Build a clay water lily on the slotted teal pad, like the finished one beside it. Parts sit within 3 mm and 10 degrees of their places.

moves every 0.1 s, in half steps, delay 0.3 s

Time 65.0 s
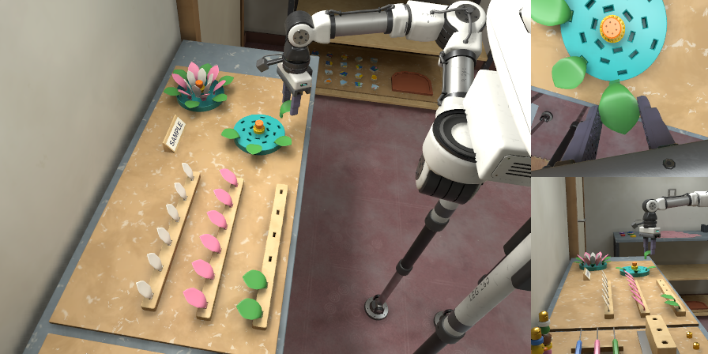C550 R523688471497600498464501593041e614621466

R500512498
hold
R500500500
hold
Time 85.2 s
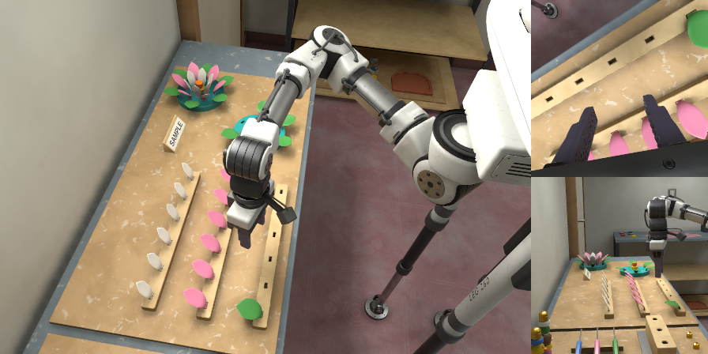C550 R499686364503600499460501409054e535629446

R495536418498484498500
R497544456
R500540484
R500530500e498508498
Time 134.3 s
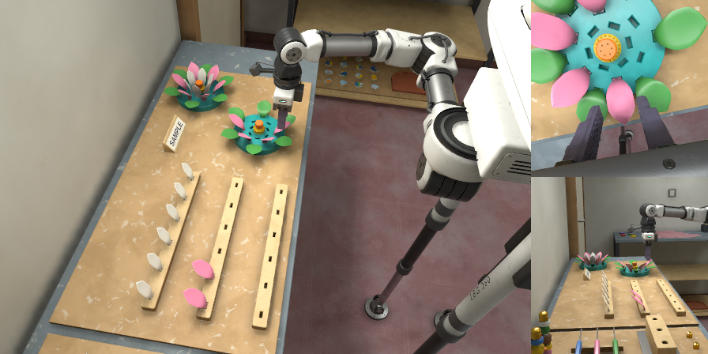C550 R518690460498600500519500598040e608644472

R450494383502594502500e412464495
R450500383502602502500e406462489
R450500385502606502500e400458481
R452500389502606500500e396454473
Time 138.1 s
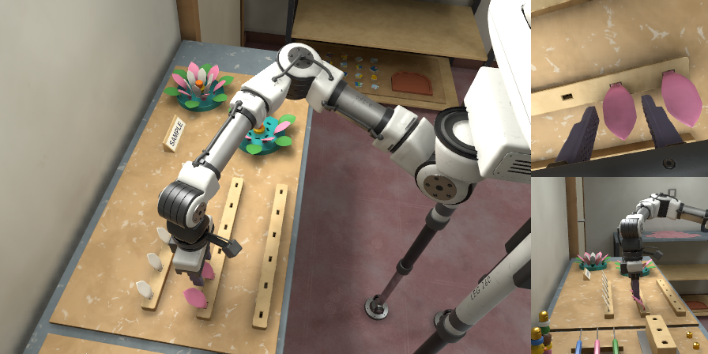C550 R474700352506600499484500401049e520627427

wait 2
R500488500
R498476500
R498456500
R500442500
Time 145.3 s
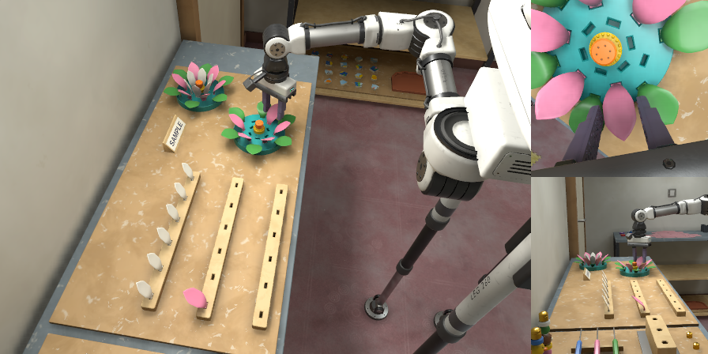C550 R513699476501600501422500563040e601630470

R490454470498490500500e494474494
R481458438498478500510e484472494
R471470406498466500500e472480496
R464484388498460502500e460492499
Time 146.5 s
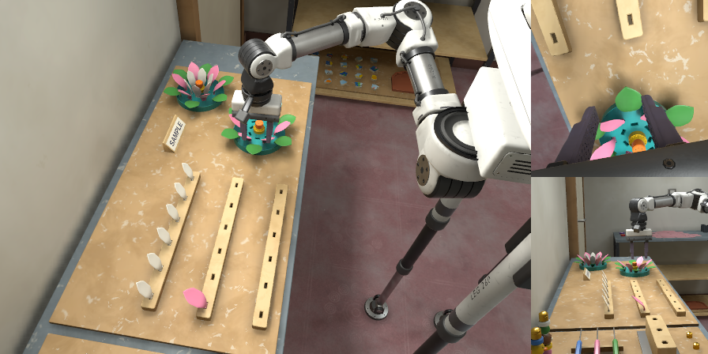C550 R500685433500600500400500509050e583623468

R462500379496438500500e399512463
R462500379498440500500e397512455
R462500379498440500500e397510445
R462500379498440498500e397510435
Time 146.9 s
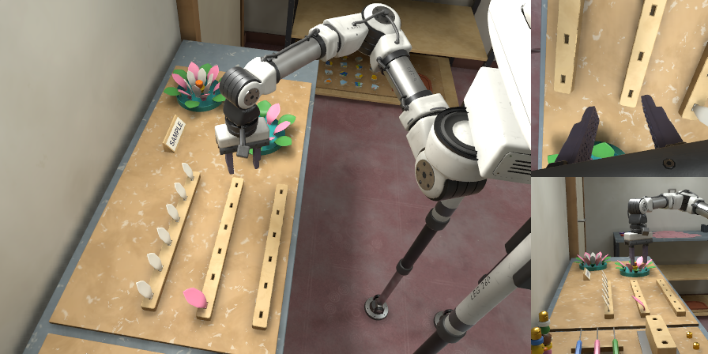C550 R492685408501600498406500465050e564624463

R462500379498442498500e401510427
R462502379498444500500e407512421
R462500381498448500500e413510413
R462500381498452498500e419510407
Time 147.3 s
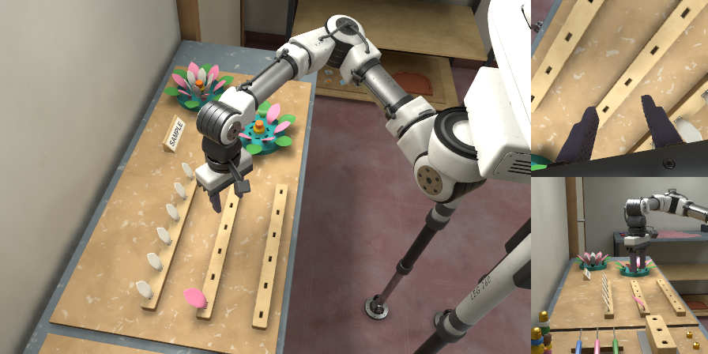C550 R485685383503600498429501429050e543626452

R462504381498456498500e427512403
R464510384498460500500e435516401
R471524402498470500500e449518413
R477534426500480500500
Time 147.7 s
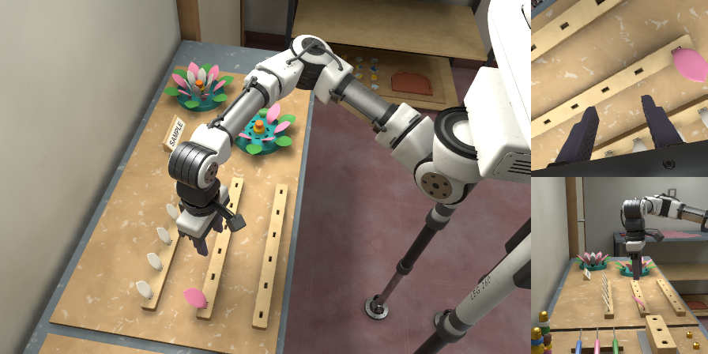C550 R477685358505600499461501408050e524628434

R487530460500490502500
R496516486
hold
R498502502
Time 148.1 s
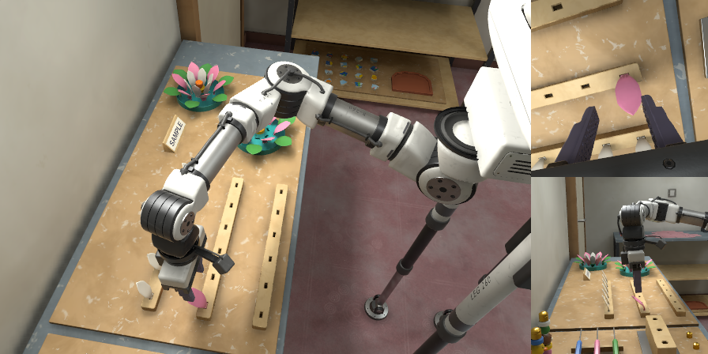C550 R471689338506600500482501402050e513632416

hold
hold
R502514502
R504530504
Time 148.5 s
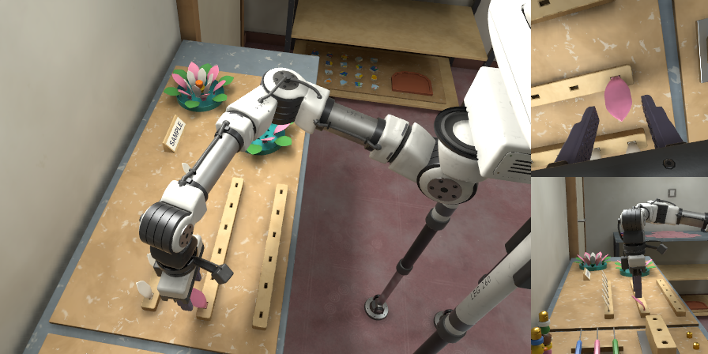C550 R470691336505600499484500401050e512633414

R504536504
R502530502
R502522500
R502514500
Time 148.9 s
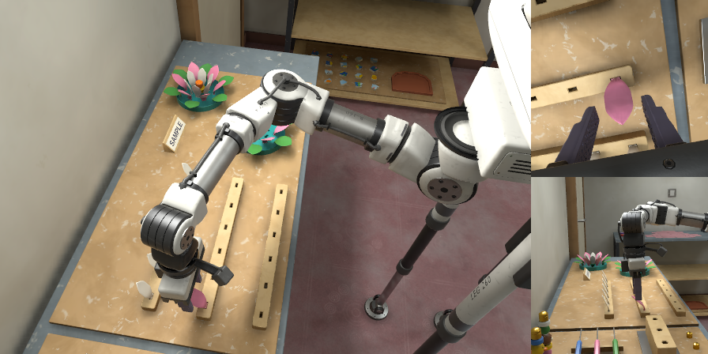C550 R471694336505600499484500401050e512635415

hold
hold
R500500498498500500481
hold
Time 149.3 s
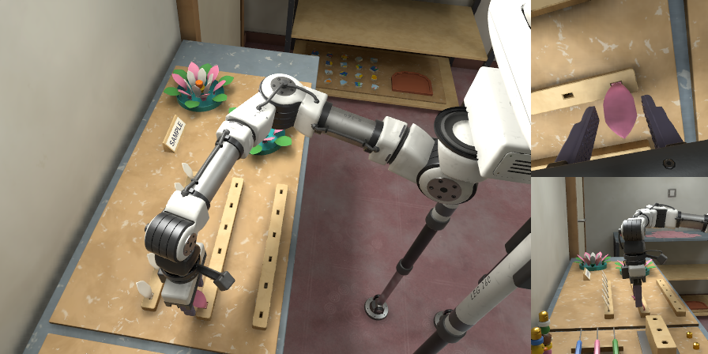C550 R471699337505600499484500401050e512637416

hold
hold
hold
hold
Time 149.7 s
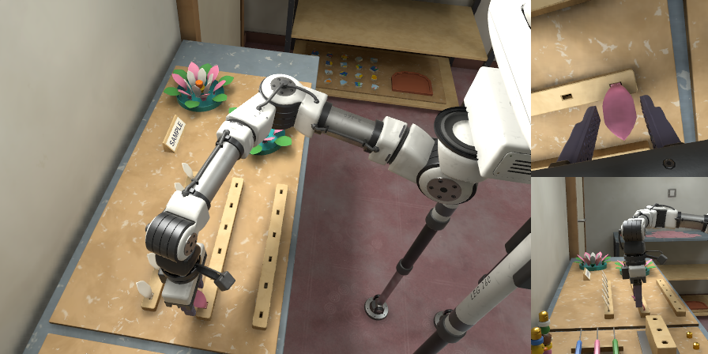C550 R471699336505600498484499401040e512638416

R500500500500500500497
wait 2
R498490500
R498476500
R498456500e502470494
R500440500
R500426500
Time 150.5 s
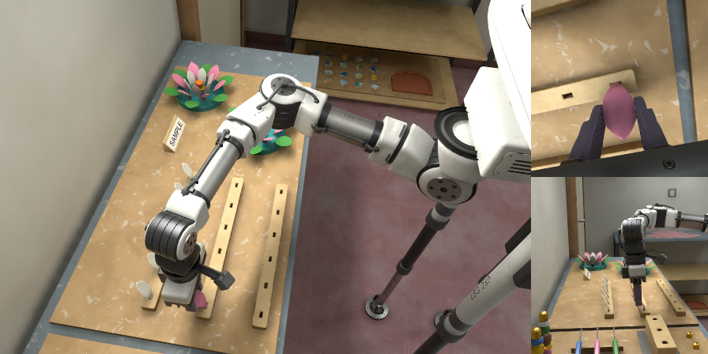C550 R471698337505600499484499401033e512637416

R500424500
R500448500
hold
hold
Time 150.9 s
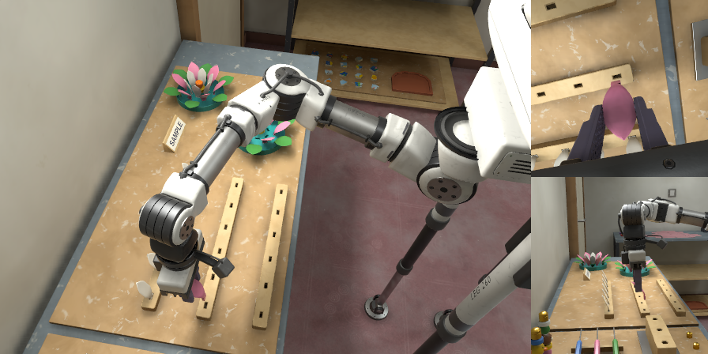C550 R471686337505600498484499401033e513631415

hold
hold
R504486520500504500500
R507474544502508500500e520480534
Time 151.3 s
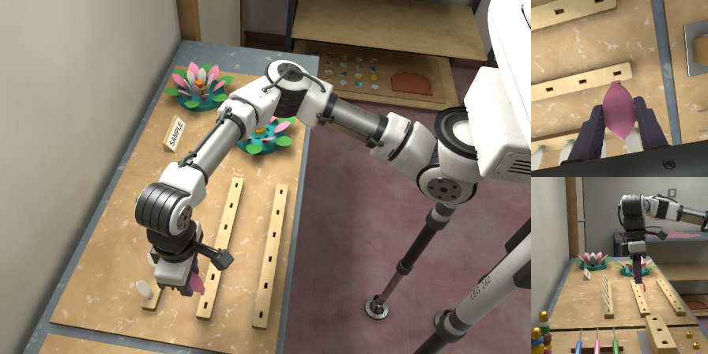C550 R471681337505600499484499401033e513629415

R513474578502514500500e537478563
R517482604500518502500e551484585
R522492622500522502500e563492597
R524496628500524502500e569494593
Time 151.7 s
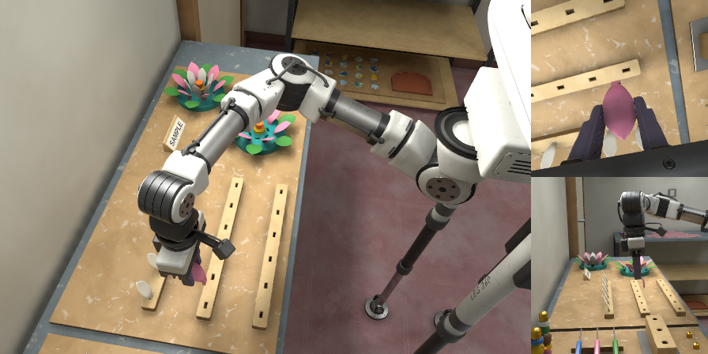C550 R472678342505600499480500402033e515627418

R524500628502526500500e575498589
R524500630502528500500e579500583
R524500630502530502500e583500575
R524500630502530502500e585498567
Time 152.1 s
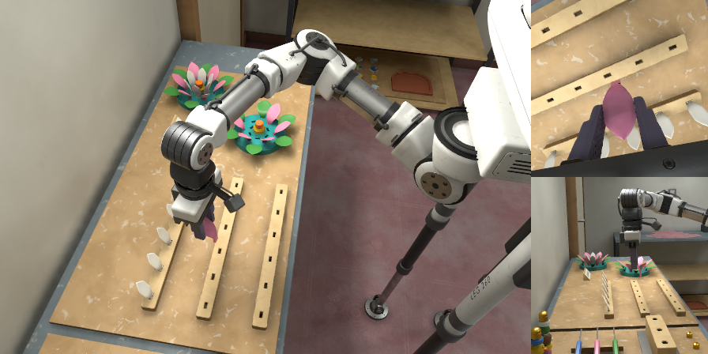C550 R476676367503600498465499406033e527625437

R524500628502530502500e585500559
R522500628502532502500e585504553
R524500628504532502500e583504545
R524500630504532500500e581500537
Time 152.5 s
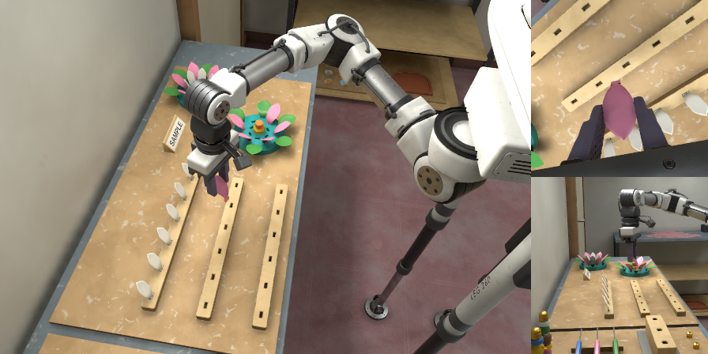C550 R481676394502600499446500416033e544625453

R524500630504532500500e576500531
R522500630502532500500e572502525
R524500628502530502500e568504521
R524500628504528502500e562504517
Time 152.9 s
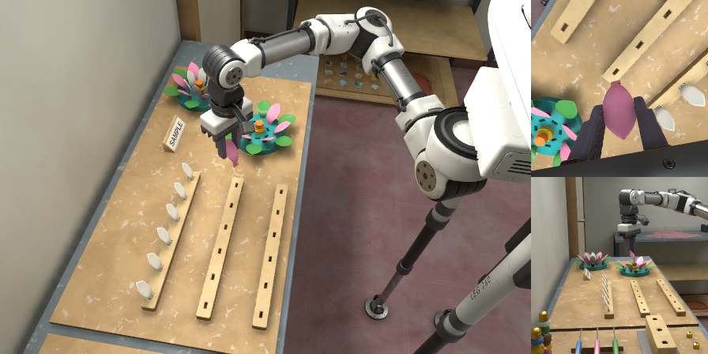C550 R485676420500600500428501430033e562625463

R524500630504528500500e552504513
R524502630502526500500e544506509
R524504628502524500500e538506507
R522510622504520502500e530506506
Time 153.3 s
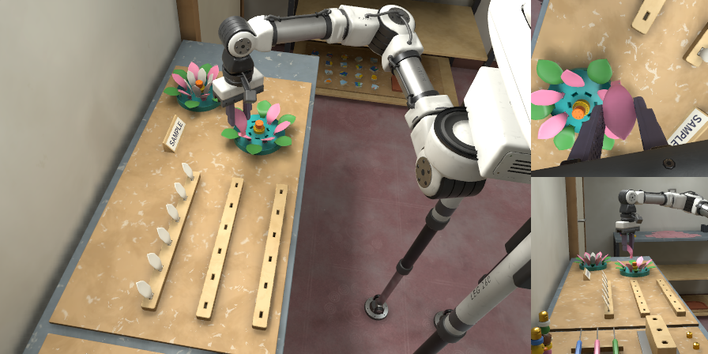C550 R490676447499600502415501447033e576626468

R517522604504516500500
R515538580502512500500
R509546540
R506550508
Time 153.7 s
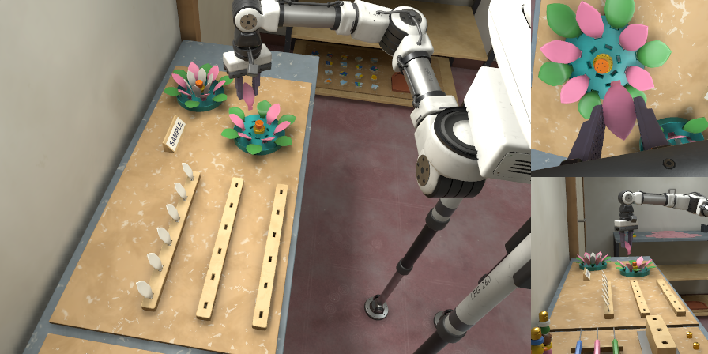C550 R495678473500600503408501461033e584627469

R504548492
R504546490e506518504
R502534494e504510502
R500522498
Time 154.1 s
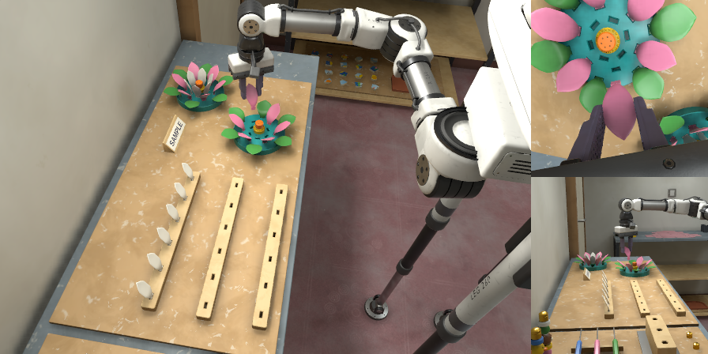C550 R497687480500600504406501465033e586633471

R500510500
hold
hold
hold
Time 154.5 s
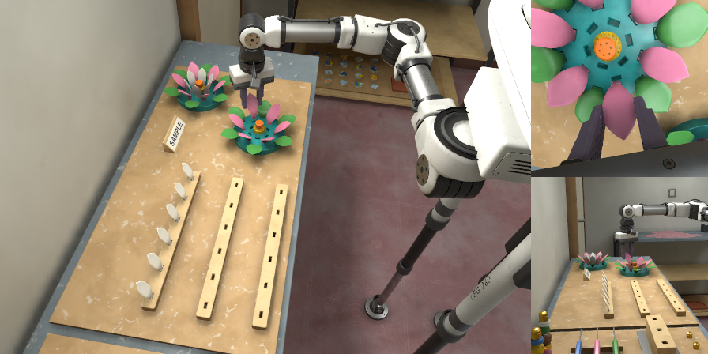C550 R497693479500600504406501465033e587636471

R498500500498500502500
R498504500496498502500
R500508500496496502500
R500510498
R500510498
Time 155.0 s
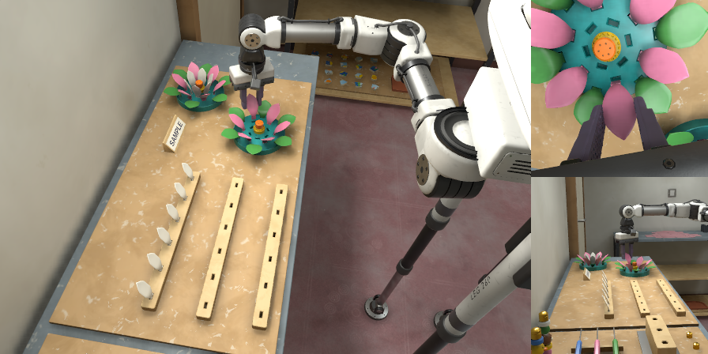C550 R497694479499600503406500465033e587636471

R500512498
R500512500
R500512500
R500512500
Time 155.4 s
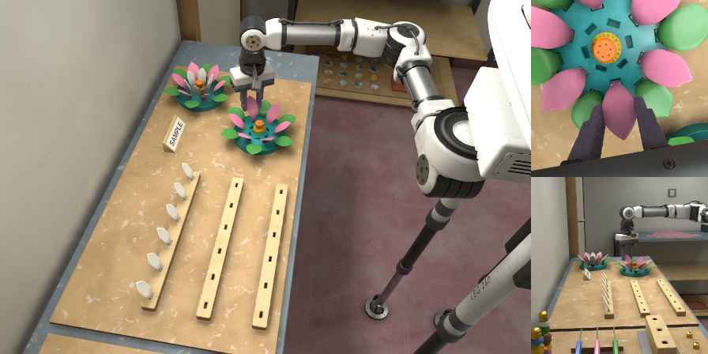C550 R497695479499600502407499463033e588638472

R500510498
R500506498
hold
R500500500498500500500
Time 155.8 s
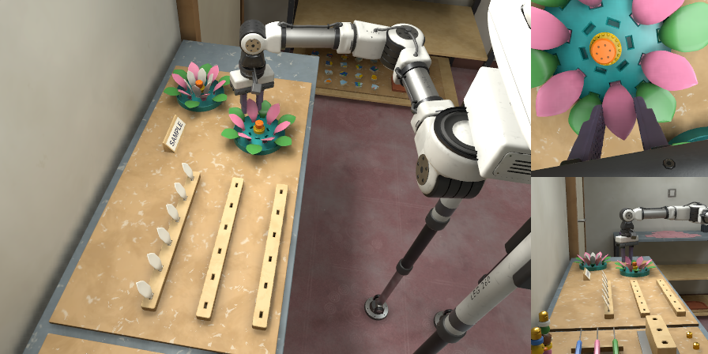C550 R497698479499600502407499463033e588639472

R500500500
hold
R500500500500500500507
hold
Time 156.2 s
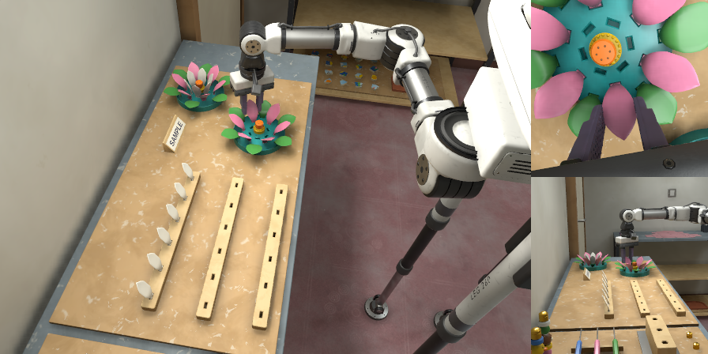C550 R497698478499600501407499463033e588640472

hold
hold
hold
hold
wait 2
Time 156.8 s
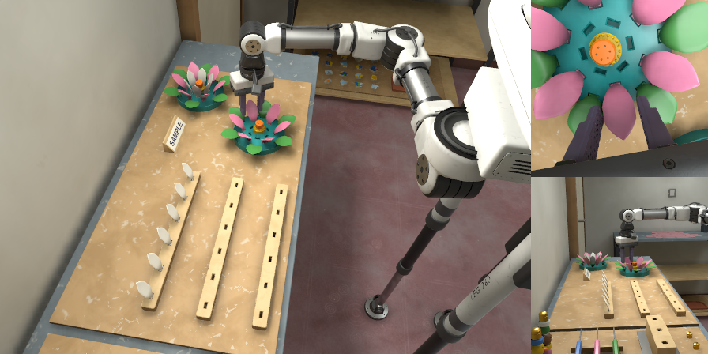C550 R497698478499600501407499463040e588640472

R500488500
R500474500
R500460500e498478498
R496454496500498500500e498472496
R480452472500488500500e482474494
R461458445498474500503e460482493
R441470417498460498500e438486489
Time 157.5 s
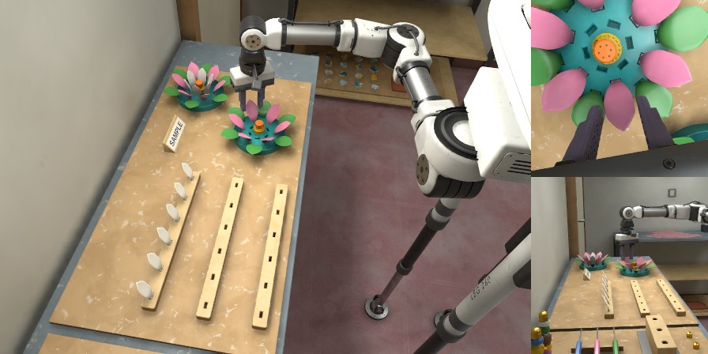C550 R497694478499600501407499463040e588638472

R429484401496450498500e424494485
R424494393496442496500e410500479
R424498393496438496500e404504473
R424500391498436496500e406504467
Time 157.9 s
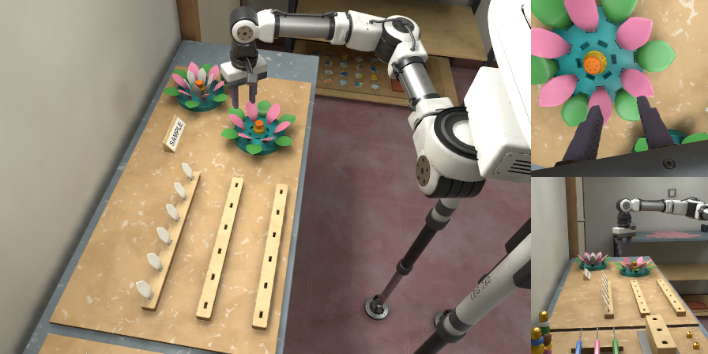C550 R490685469499600500414499449040e580633470

R424500393498438498500e405504461
R427504397498442498500e403502453
R429506403498450496500
R439512415500460498500
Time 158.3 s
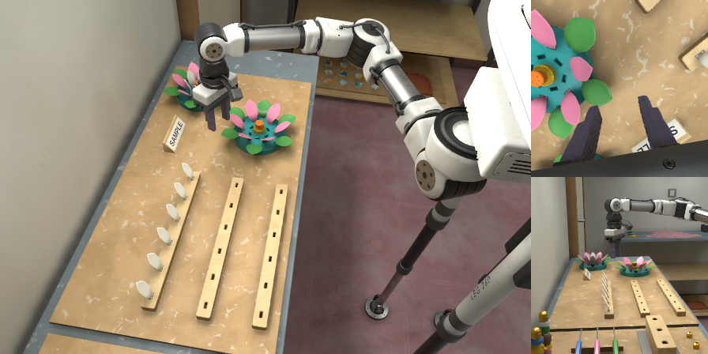C550 R475685446502600498444500417043e561633465

R451518431500472498500
R469524454500484500500
R482524474
R492516490
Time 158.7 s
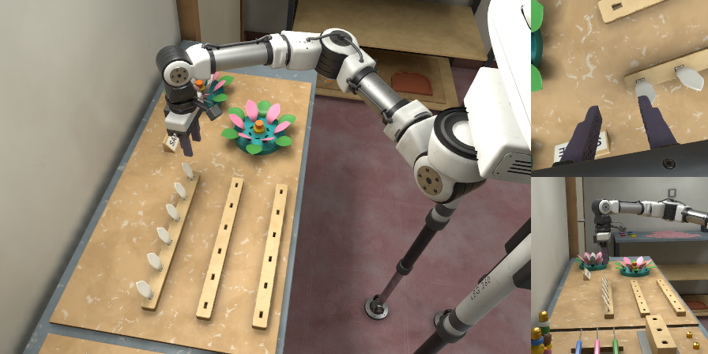C550 R460686426505600499477500403043e543635454

hold
R500502502500500500500
hold
hold
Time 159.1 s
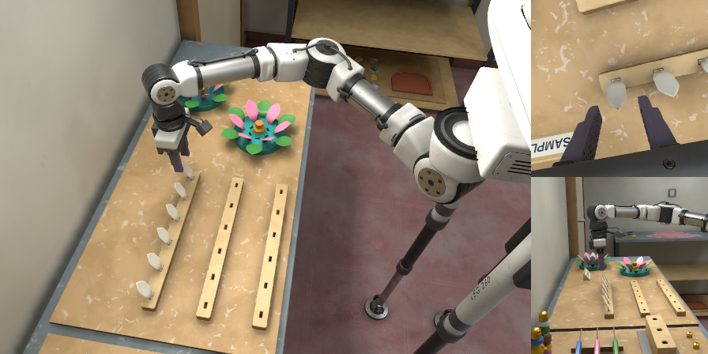C550 R456690420506600499484500401043e537638450

R500514502e504498502
R502528504
R502534504498500500500
R502528502
R502520502
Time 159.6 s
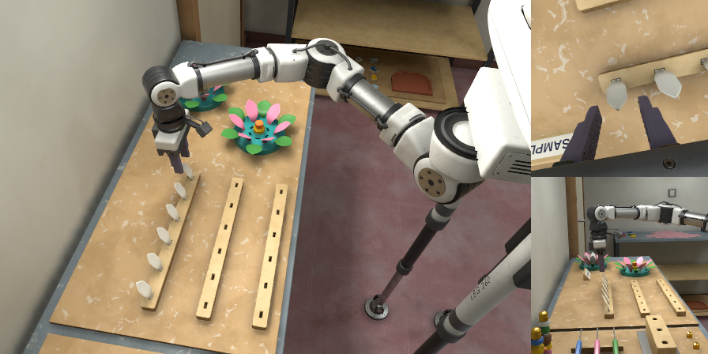C550 R456692420506600500484500401043e537638451

R500512500
R500506500
hold
R500500500500500500480
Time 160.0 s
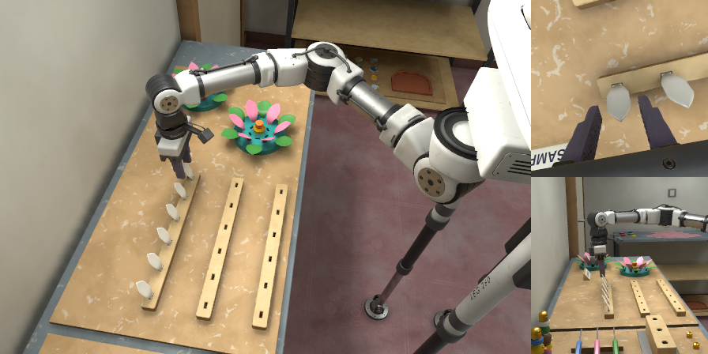C550 R456697420506600499484500401043e538641451

hold
hold
hold
hold
R500500500500500500496
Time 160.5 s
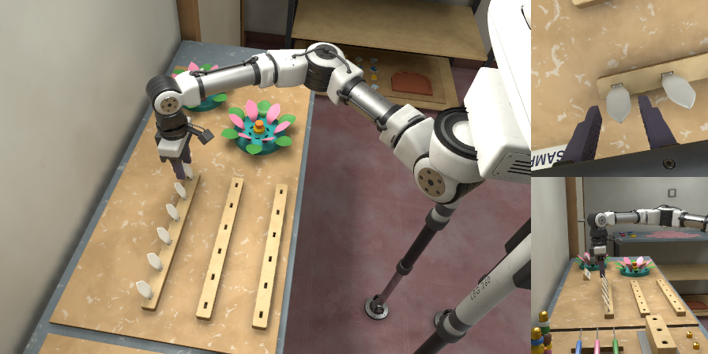C550 R456698420506600499484500401040e538641451

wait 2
R500490500
R500476500
R498456500
R498438500
R500422500e500456492
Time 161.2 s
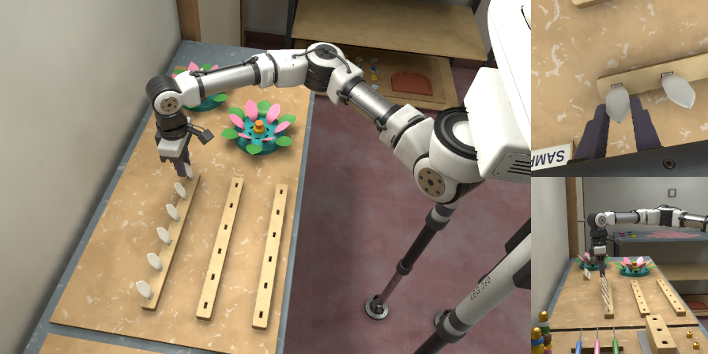C550 R456697420506600499484500401025e538641451

R500422500
R500448500
R500480500
hold
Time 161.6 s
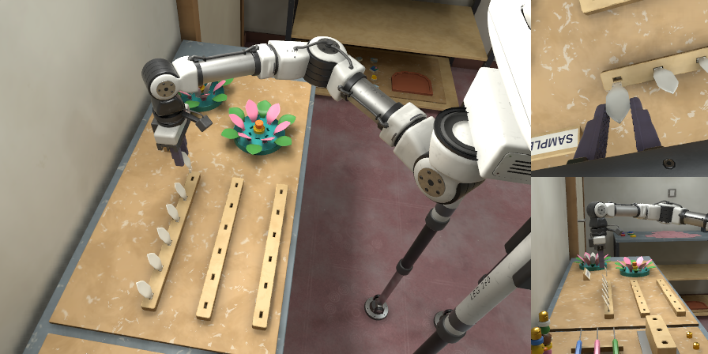C550 R456686420506600499484499401025e537635450

hold
R514488516500494502500
R530476534500488502500
R555476561500478502500
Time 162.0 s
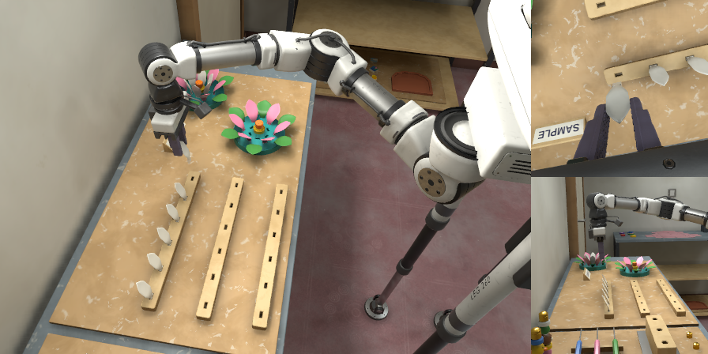C550 R456679420506600499484500401025e537632450

R575484579502468502500e583492553
R587494593502462502500e603496559
R589498597500458502500e605502553
R589504597500458502500e605512547
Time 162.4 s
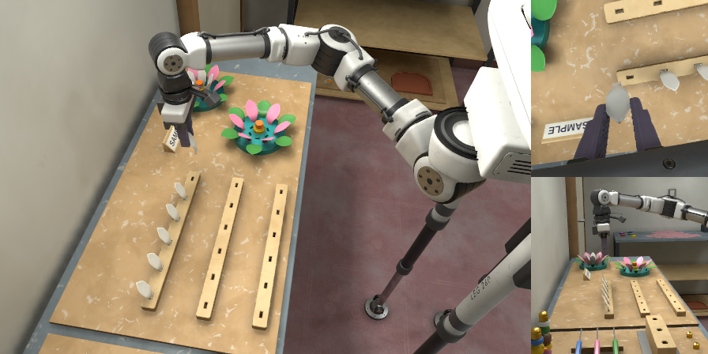C550 R462675427504600499492500400025e544631454

R587510593500462502500e603518539
R575522579500472502500e588520529
R557534561500482502500
R533546536
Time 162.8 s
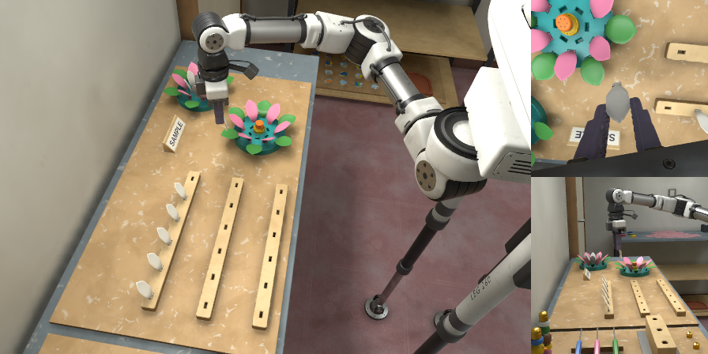C550 R479675446502600501521501402025e565631466

R514552514
R504552502
R504546500
R502534500
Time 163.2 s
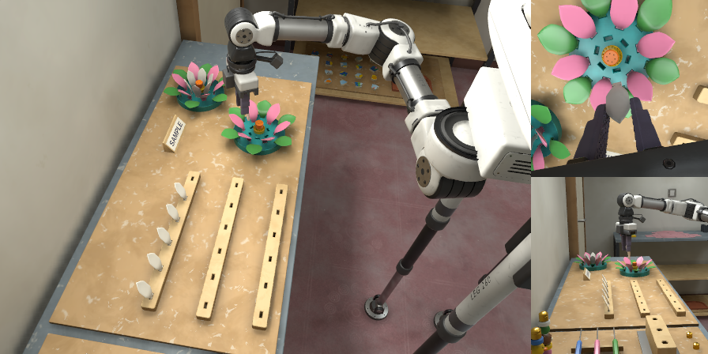C550 R492681459500600502535502406025e580636470

R500522500
hold
hold
R500500500
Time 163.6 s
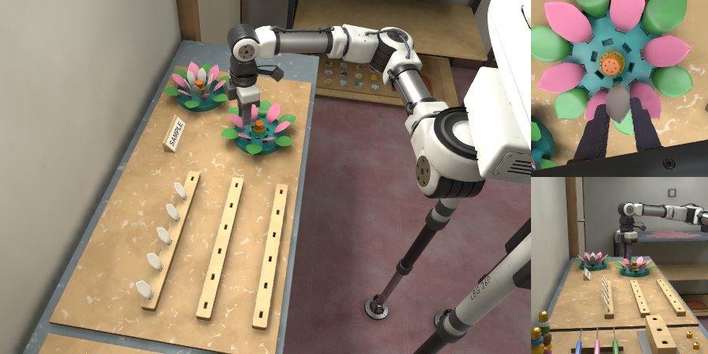C550 R493690460500600502535502406025e581642471

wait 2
R500504500
R500506500e502496500
R500510500
R500510500
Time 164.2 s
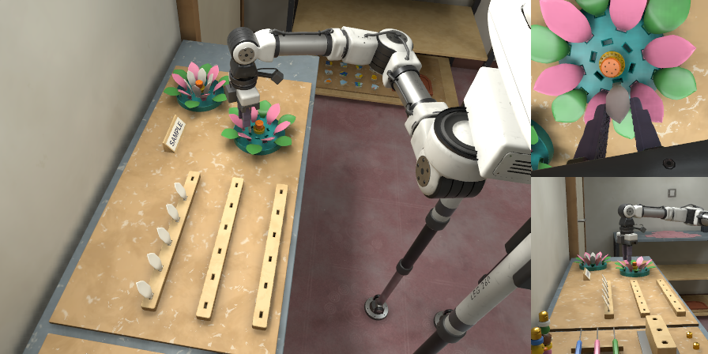C550 R492692460500600502535502406025e581642471

R500512500
R502512500
R502512500
R502512500
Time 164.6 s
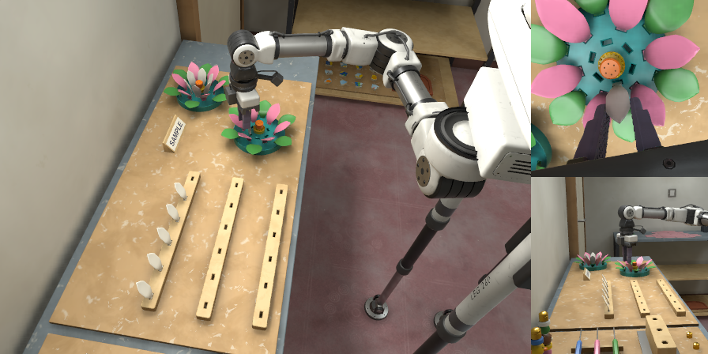C550 R492694460500600502535502406025e581643471

R500510500
R500508500
hold
R500502500
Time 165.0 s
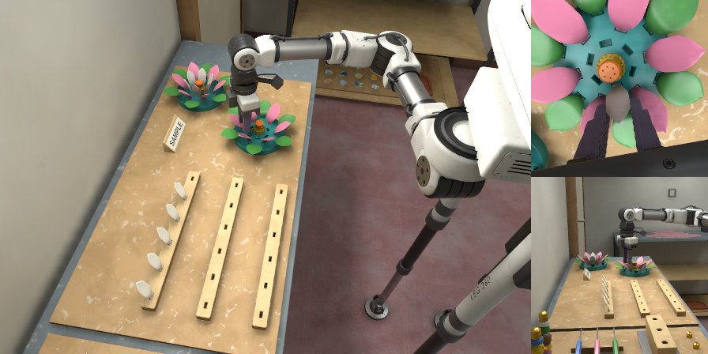C550 R493696460500600502535502406025e582644472

hold
hold
R500500500500500500510
R500500500500500500505
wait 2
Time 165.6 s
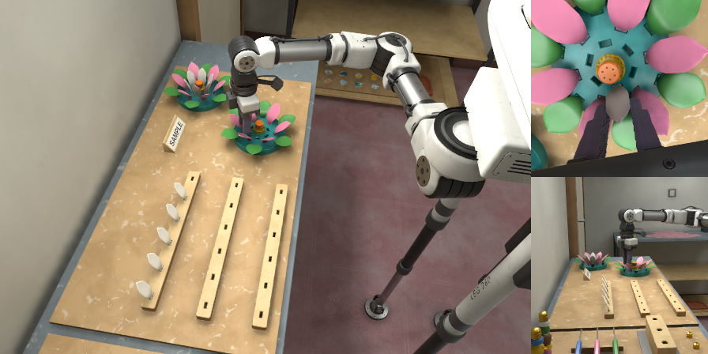C550 R493697460500600502535502406025e582645472

hold
hold
hold
hold
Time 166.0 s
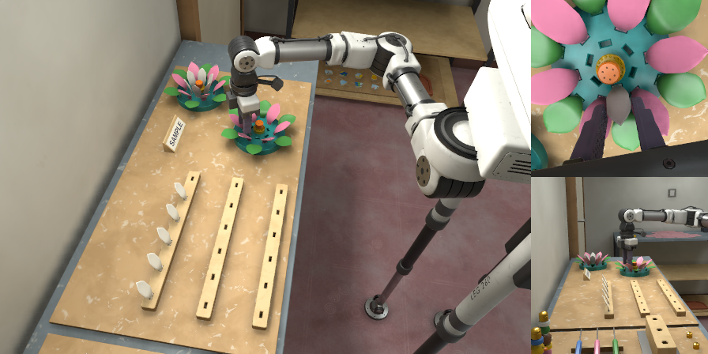C550 R493697460500600502535502406030e582645472

R500490500
R500478500
R500466500
R496460496
R482456474500506498500e472468492
R461458447500512498512e448466487
R443470421500520498500e428476481
